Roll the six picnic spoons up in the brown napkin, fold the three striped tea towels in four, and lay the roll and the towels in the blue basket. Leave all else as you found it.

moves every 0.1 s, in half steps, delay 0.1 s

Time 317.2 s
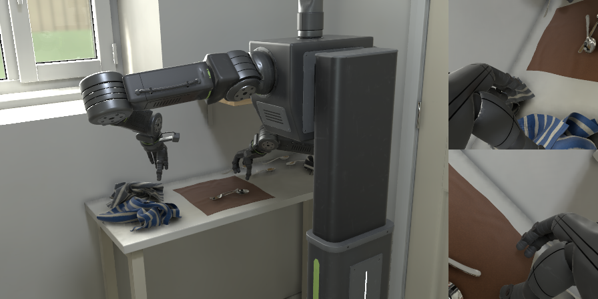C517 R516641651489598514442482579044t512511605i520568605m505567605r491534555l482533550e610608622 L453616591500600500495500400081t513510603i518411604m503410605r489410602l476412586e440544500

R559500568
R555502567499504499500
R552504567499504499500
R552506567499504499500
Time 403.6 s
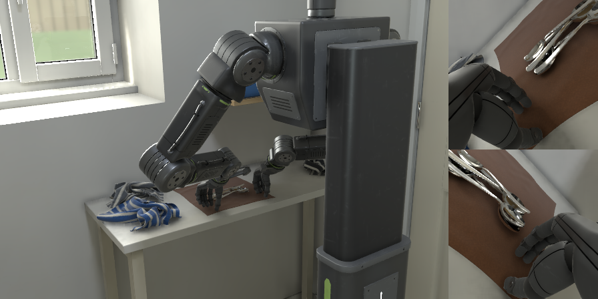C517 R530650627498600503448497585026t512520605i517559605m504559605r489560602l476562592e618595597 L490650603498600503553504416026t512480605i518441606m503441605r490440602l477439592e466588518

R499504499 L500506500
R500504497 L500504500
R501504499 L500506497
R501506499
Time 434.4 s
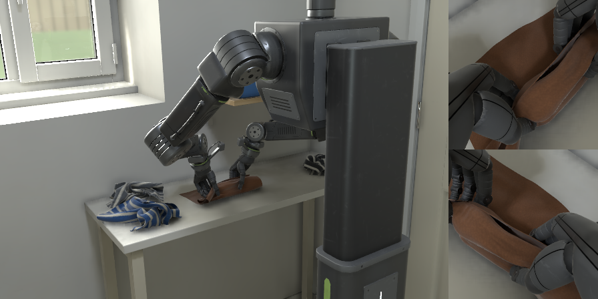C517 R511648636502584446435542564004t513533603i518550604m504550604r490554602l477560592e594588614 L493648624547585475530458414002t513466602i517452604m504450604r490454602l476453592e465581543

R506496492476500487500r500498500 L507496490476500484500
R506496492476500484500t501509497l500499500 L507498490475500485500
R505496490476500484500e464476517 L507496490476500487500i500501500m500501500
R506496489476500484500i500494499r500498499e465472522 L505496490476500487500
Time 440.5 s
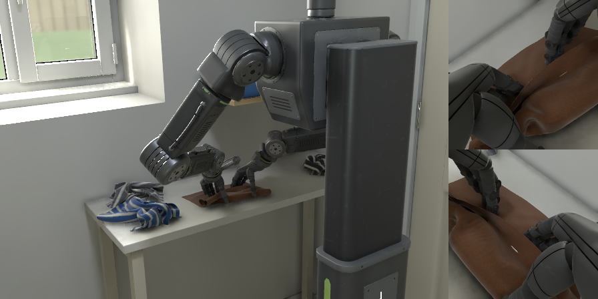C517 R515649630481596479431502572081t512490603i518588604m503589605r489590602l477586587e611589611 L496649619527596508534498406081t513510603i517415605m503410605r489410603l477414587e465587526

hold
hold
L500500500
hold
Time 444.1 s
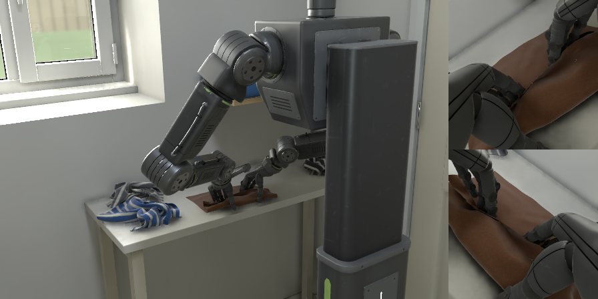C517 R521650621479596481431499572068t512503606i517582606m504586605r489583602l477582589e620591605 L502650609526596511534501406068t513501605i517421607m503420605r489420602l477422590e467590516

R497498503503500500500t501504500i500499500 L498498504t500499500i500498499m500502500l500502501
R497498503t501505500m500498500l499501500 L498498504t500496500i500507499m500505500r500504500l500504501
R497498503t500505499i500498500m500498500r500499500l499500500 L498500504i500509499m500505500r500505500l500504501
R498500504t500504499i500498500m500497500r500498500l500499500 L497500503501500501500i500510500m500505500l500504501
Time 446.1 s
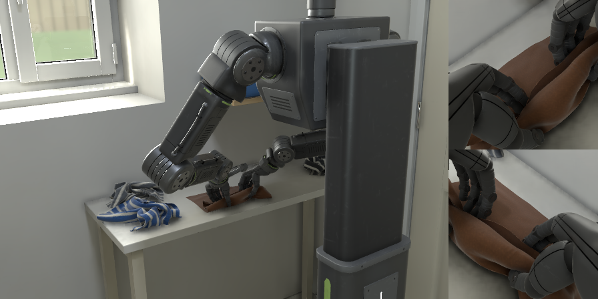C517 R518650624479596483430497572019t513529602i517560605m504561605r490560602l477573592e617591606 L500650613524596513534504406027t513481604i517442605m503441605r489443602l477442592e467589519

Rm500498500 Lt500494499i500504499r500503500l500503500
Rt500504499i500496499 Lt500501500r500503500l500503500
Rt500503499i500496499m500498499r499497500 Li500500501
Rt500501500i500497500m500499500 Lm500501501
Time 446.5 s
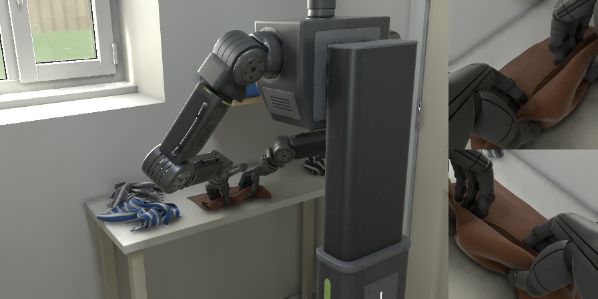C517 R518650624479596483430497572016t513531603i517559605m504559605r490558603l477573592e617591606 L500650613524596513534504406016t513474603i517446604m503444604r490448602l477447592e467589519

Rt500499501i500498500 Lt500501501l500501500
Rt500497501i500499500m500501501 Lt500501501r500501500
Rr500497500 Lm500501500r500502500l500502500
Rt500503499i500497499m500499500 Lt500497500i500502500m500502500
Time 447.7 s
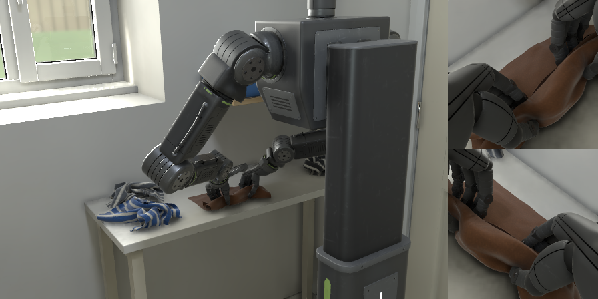C517 R518650624479596483430497572011t513532602i518556605m504556604r489555603l477574592e617591606 L500650613524596513534504406010t513472603i517449605m503448604r490452602l477451592e467589519

Lr500501500
L500498500497502500500t500499500
R500498500493500496500 L499498501490502495500
R498498504485500490500t500504499 L498496504483500491500m500501500l500501500
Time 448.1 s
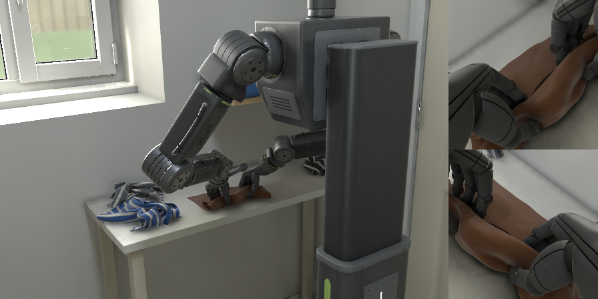C517 R518650624479596483430498572011t513533602i518556605m504556604r489555603l477574592e617591606 L500650613525596512534503406010t513471603i517450605m503448605r490453602l477451592e467589519

R497496506479500487500i500497499r500497499 L497494506479500487500i500502500
R497496506475500485500i500497499m500499500 L496494507475500485500t500499500
R497494506475500485500t501505499 L496494507475500485500t500498500m500501500r500501500
R497494506475500485500 L497492506475500485500i500502499l500501500
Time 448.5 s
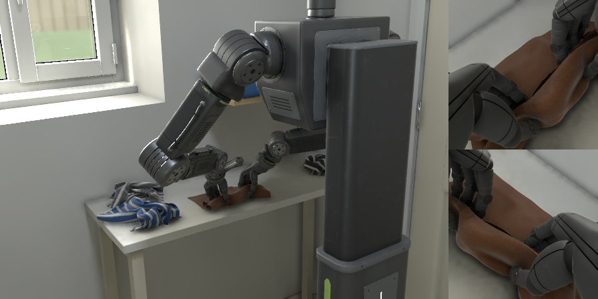C517 R518650625486595471431512571009t513533602i518554604m504556604r489554602l477574592e614589610 L499650614532595500534488407008t513471603i517450605m503449604r490453602l477452592e465587524

R497494506475500485500t500501500i500499500r500499500 L497494506475500485500t500498500m500501500
R497494506475500485500t500499500i500501500m500501500 L497494506475500485500t500498499i500503499m500501500r500501500e489480541
R497494506475500485500t500501500i500500501m499500500 L497496506475500485500m500501500
R497496506475500485500t500499501i500501501m500501501 L496496504475500485500t500497499m500501500l500501500
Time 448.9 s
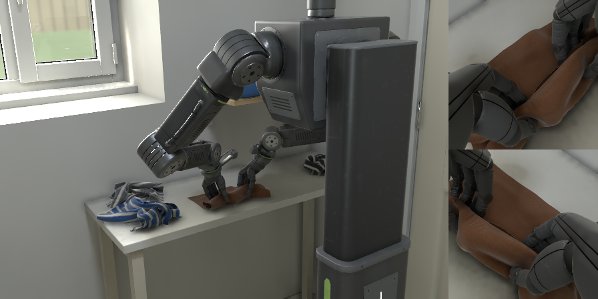C517 R518649626495590457433529568010t513532603i518554604m504556604r489554602l477574592e609587615 L499649614540590486532471410005t513469603i517452604m503450604r490454602l477453592e463584530

R497496506475500485500 L497496506475500485500i500502500m500501500
R496496504475500485500t501501499i500499499m500499500 L496496504475500485500t500497500
R496500504475500485500t501504499i500498499m500498500 L496496507475500485500i500502500m500501500r500501500
R496502504475500485500t501505498i500497499m500497499r500498499 L496496507475500485500t500497500i500503500m500502500l500501500
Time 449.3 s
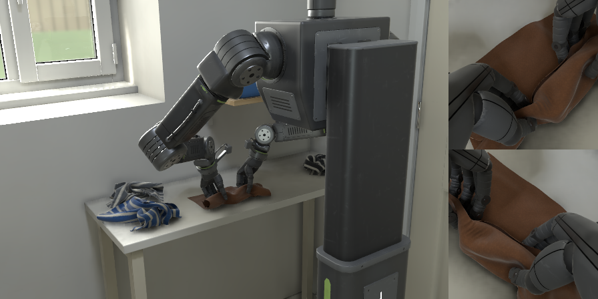C517 R517648627503583445436544563010t513532603i518554605m504556605r489554602l478573592e603585618 L499648615548583473529455415002t514467603i517453605m503451604r490455602l476454592e463581536

R497504503475500485500t500505499 L496496507475500485500t500497499i500503499r500502500
R499506501474500484500t500505498i500497499 L497498506476500484500t500496499i500504499m500502500l500502500
R497506500474500484500t500505498 L497498506478500485500t500495499i500504499m500502500r500502500
R499508499473500487500 L496498504479500487500
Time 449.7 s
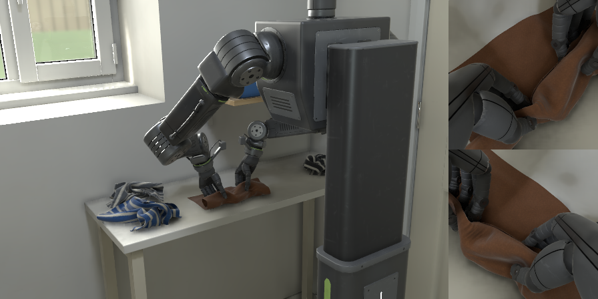C517 R516647628510575434441558556006t513535602i518553604m504555605r490553602l479572592e597583620 L498648616556573461524441423000t514466603i517454605m503453605r490457602l476455592e465580543

R500508494480500491500 L497498503485500492500t500494498i500505498m500502499r500502500l501501500
R502510493m500499500 Lt500493498i500506498m500503499l501502500
hold
hold
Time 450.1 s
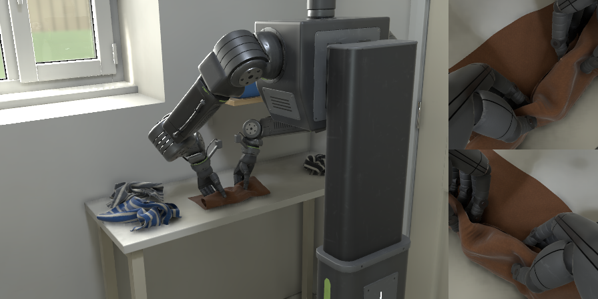C517 R516646629514569429444565552005t513536602i518553604m504554605r490553602l479571593e591582621 L498647616559567455521434428000t513466603i518454605m503454605r490459602l477457592e467579547

L500500497500500500500t500492497i499507498r500501500l500501500
hold
Lm500503499
L501498499t501491497i500508497
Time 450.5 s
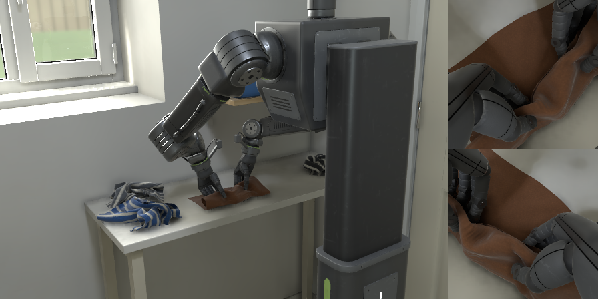C517 R516646629514569429444565552005t513536602i518553604m504554605r490553602l479571593e591582621 L498648616559567455521434428000t513466604i517454606m503455605r490459602l477458592e467579548

Lr500501500
Ll500501500
hold
hold
R503510489492500500500 Lm501503499
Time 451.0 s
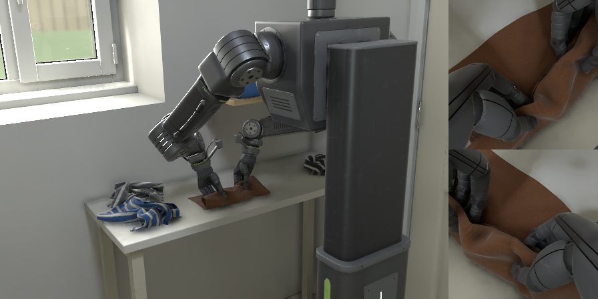C517 R516646629514569429444565552004t513536602i518553604m504554605r490553602l479571593e591582621 L498647616559567455521434428000t513466604i518454606m503455605r490460602l477459592e467579548

R503508486
R503508486490500501500
R503508489493500501500
Lt500490496
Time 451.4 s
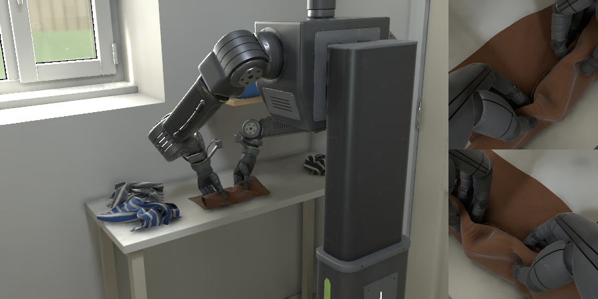C517 R516646628514567427444566550004t513537601i518553604m504554605r490552602l479571593e591582621 L498647616559567455521434428000t513466604i518454606m504455605r490460602l477459592e467579547

Ri500498500
Rt500501500
hold
Rm500499500
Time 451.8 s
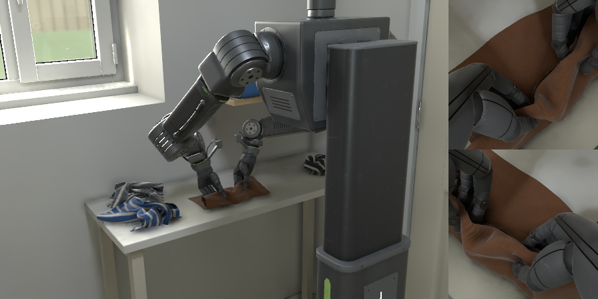C517 R516646628514567427444566550002t513538601i518551604m504554605r490552602l479571593e591582621 L498647616559567455521434428000t513466604i518454606m504455605r490460602l477459592e467579547

Rt500502500i500498500 Lt500493497i499506498m500501499r500498500l499498500
Rm500498500 L500496497503500500500t500497499i499503499m500500499r500496500l499496500
L500494497504500502500t499506501i500494500m500493501r500489500l500489500
Rt500503499i500497499m500498499 L500492497507500502500t499508501i500492500m500492501r500491500l500487500
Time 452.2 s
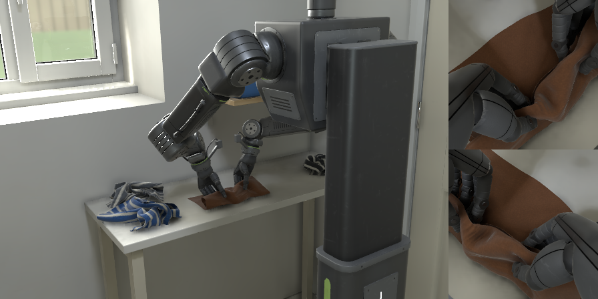C517 R516646628514567427444566550001t513538602i518551605m504553605r490552602l479571593e591582621 L498647616559567456521434428000t513466604i518454606m504455605r490458602l476456592e467579547

Rm500498499 L500494497510500505500t499509501m500493501r500491500l501491500
Ri500496499 L500494497511500506500t500505500
L500494497518500510500t500504500i500497500m500496500r500494500l500496500
L501494499522500515500t500502500r500496500l500498500
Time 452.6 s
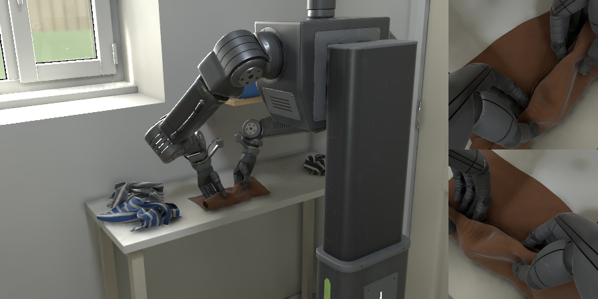C517 R516646628514567427444566550000t513539602i518551605m504552604r490552602l479571593e591582621 L498646616557571460523439424016t512475604i518447606m504447606r490447602l477446592e465580545

Rt501503499 L501496499526500516500t500505500i500495500m500495500r500494500l500494500
L500498497529500516500t500503500i500497500m500497500r500497500l500498500
L500498497529500516500t500505500i500495500m500496500r500495500l500495500
Ri499497499 L502498496531500518500t500502500i500498500r500498500l500499500e488504467
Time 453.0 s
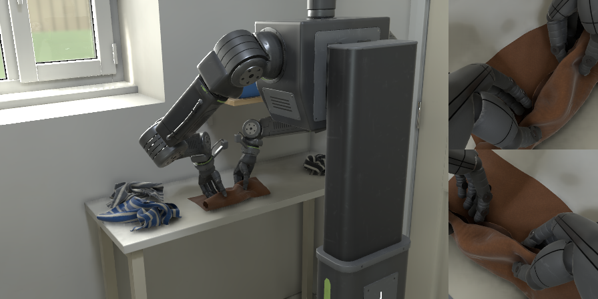C517 R516646628514567427444566550000t513539602i518550605m504551604r490552602l479571593e591582621 L497646617550582472528454416024t512479604i518442605m504442606r490442602l477441592e463580539

L503500497531500518500t500505500i500495500m500495500r500495500l500494500
L504502496531500518500t500501500i500498500m500497500r500498500l500499500
L503506494529500516500t500505500i500495500m500496500r500495500l500494500
L503504494529500516500t500501500i500499500m500498500r500499500l500499500
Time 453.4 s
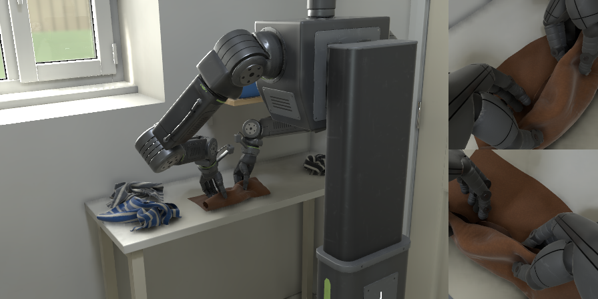C517 R516646628514567427444566550000t513539602i517550605m504551604r490552602l479571593e590581620 L497647617540591487532473409032t512482604i518438606m503438606r489437602l477437592e461581533

L503506494528500518500t500506500i500495500m500496500r500495500l500494500
L504506496529500519500t501510500i500491500m500491500r500491500l500490500
L504504496531500518500t501515500i500486500m500486500r500486500l501489499
L504502496531500518500t500509500i500494500m500493500r500495500l500492498
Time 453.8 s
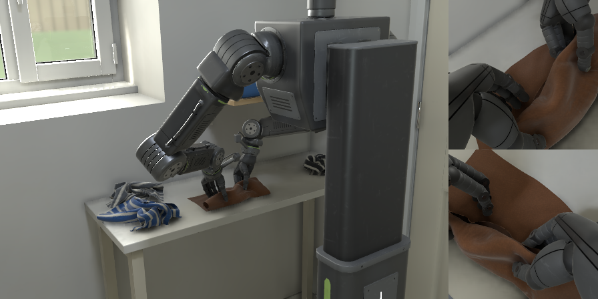C517 R516646628514567427444566550000t513539602i517550605m504551604r490552602l479571593e590581620 L497648617530595503534493406047t512490605i518430606m503430606r489430603l476427592e463585527

L503500494531500518500t500501500i500500499m500500499l500501500
L504500493531500518500t500502500i500499500m500499500r500498500l500499499
L504500493531500518500t500504500i500494500m500495500r500494500l500495498
L504500493528500518500t500501500i500498500m500499500r500499500l500496499e531524463
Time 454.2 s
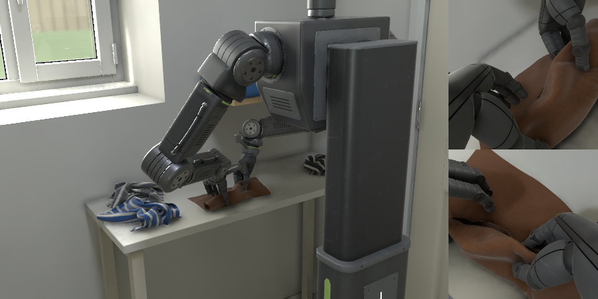C517 R516646628514567427444566550000t513539602i517550605m504551604r490552602l479571593e590581620 L498648616520596521533513407059t513497605i518425605m503425606r489425603l477426592e467589519

L503500494529500519500t500502500i500498500m500498500r500498499l499495498e534524466
L502498496531498518500
L502500496524500513500m500498500r500498500
hold
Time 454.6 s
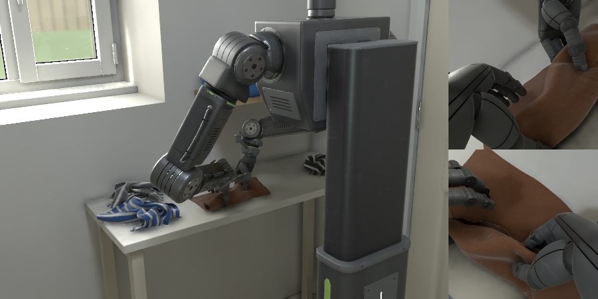C517 R516646628514567427444566550000t513539602i517550605m504551604r490552602l479571593e590582620 L498648616509592537531533411065t513499605i518422606m503422606r489422602l477423591e472593513

hold
R503510492
hold
Lm500501500l499500500
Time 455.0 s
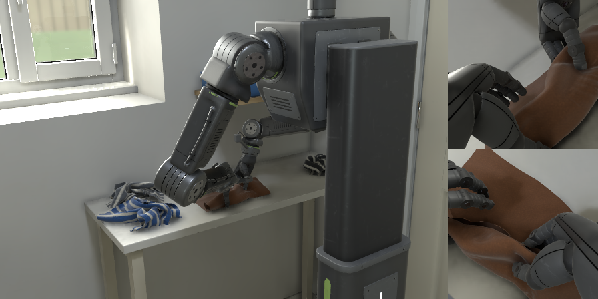C517 R516646628514567427444566550000t513539602i517550605m504551604r490552602l479571593e590582620 L498648616507591540530536412066t513500605i518422606m503421606r489421602l477423591e475595511

L501500499503498503500m500500499r500505500l500501501
R503508492 L503500497507498504500t500494500i500502500m500501499l500501501
Re499498501 L504502496511500506500t500489501i500505501m500502500
R503506492 L503502494511500506500t500489500i500506500m500503500r500502500l500501500
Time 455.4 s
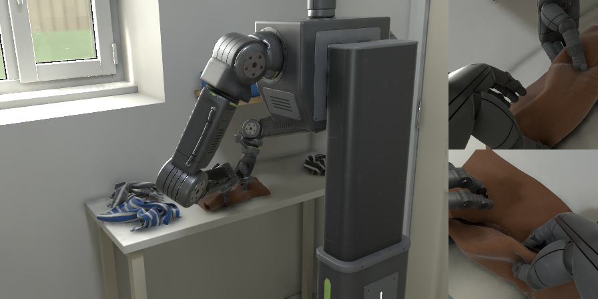C517 R516646628514567427444566550000t513539602i517550605m504551604r490552602l479571593e590582620 L498648616506591542530538413062t513497605i518423606m503422605r489425602l477424592e476595510

L503502494511500506500t500491500i500505500m500504500r500503500l500502500
R503504492 L503502494510498507500t500494499i500504499m500504500r500504500l500502500
L504502496510498507500t500502499i500499499r500502500l499500499
L504500496510498507500t500498500i500504500m500506501r500505500l499501499
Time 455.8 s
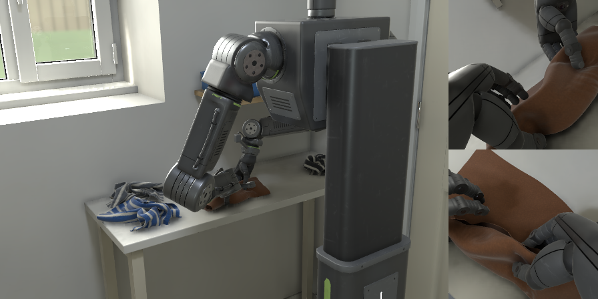C517 R516646628514567427444566550000t513539602i517550605m504551604r490552602l478572593e591581621 L498648616502588547529545415046t513486605i518429605m503427605r489429602l478430593e480597507

L503502494510500507500t500497500i500505500m500511500r500505500l499505499
R503504494 L503502494508500506500i500506500m500506500r500506500l499505498
L502504496507500504500t500496500i500505500m500505500r500505500
L500504497507500504500t500496500i500505500m500505500r500505500l500503499
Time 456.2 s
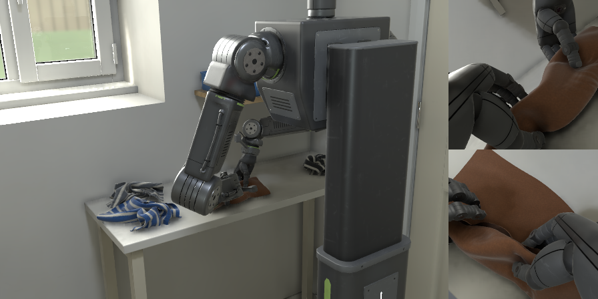C517 R516646628514566426444566549000t513539602i517550605m504551604r490552602l478572593e591581621 L499648615499585552527550418037t513484605i518434605m503435605r489434602l477437592e484599505

L503504497506500503500i500505500r500505500l500504500
L503504497506500503500t500497500i500505500m500505500r500506500l500504500
L501502499506500503500t500497500i500505500m500504500
Li500501500m500501500r500505500l500503500
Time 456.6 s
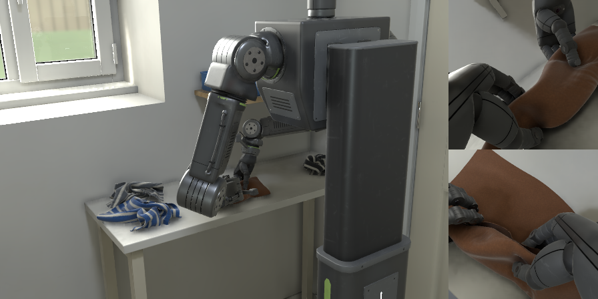C517 R516646628514566426444567549000t513539602i517550605m504551604r490552602l478572592e591581621 L499649615497584555526554420027t513480604i518440605m503441605r490441602l477441592e487599504

Lt500493498i500504499m500502499r500505500l500504500
Lt500495499r500505500l500504500
Li500502500l500503500
Lm500501500
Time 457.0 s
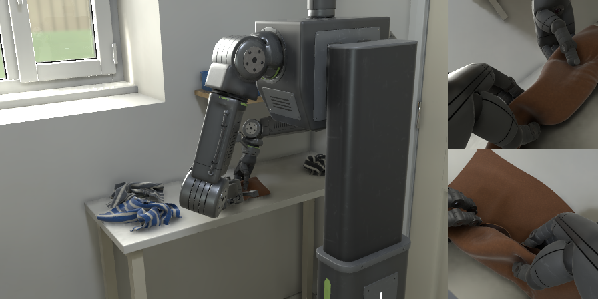C517 R516646628514566426444567549000t513539602i517550605m504551604r490552602l478572593e591581621 L499649615497583556525555420018t513474603i518444605m504443605r490447602l477445592e489600503

Lt500499500i500501500m500501500
Lm500502500r500501500l500501500
Ll500502500
Lt500498500i500501500
Lt500497499i500502500m500501500r500501500
Lt500497499m500501500
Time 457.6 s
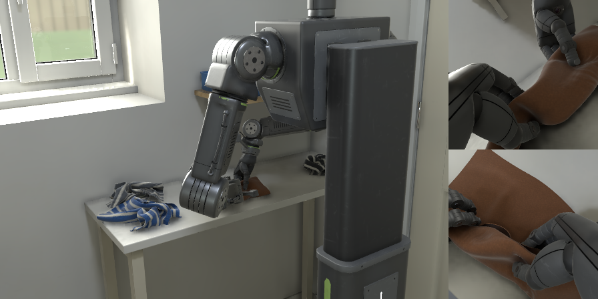C517 R516646628514566426444567549000t513539602i517550605m504551604r490552601l478572593e591581621 L499649615496583556525555420014t513472603i518445605m504445604r490449602l477447592e489600503

Lt500497499i500502499m500502500r500501500l500501500
Li500502500
Lt500498500r500501500
Lt500498500
Lt500497500i500502500m500501500r500502500l500501500
Lm500502500
Lt500497499i500502499r500502500l500502500
Lt500497499i500502499m500502500r500502500l500502500
Lm500502500
